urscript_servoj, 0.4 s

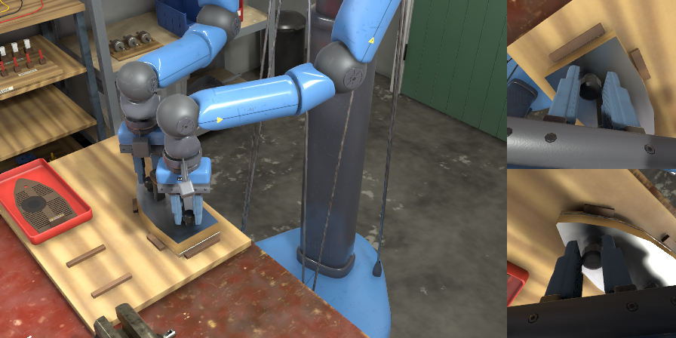R joints -7 -4 102 0 -98 -25, 410 -174 867, 0 0 -100, -53 85 0, 25. L joints -32 16 77 0 -93 -116, 467 -26 867, 0 0 -100, 53 -85 0, 28. Torso joints 784. Base. Camera 1129 570 1623, -67 -45 -59, -55 84 -1
servoj([-0.1278, -0.0648, 1.7728, -0.0013, -1.7077, -0.4282]) # right
rq_move(188) # right
servoj([-0.5589, 0.2847, 1.3382, -0.0024, -1.6215, -2.0225]) # left
rq_move(180) # left
set_torso([0.784])
set_base([0.000, 0.000, 0.0000])

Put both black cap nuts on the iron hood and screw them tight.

servoj([-0.1134, -0.0524, 1.7613, 0.0004, -1.7076, -1.1449]) # right
rq_move(150) # right
servoj([-0.5570, 0.2664, 1.3624, -0.0028, -1.6294, -1.3204]) # left
rq_move(150) # left
set_base([0.000, 0.000, -0.0002])
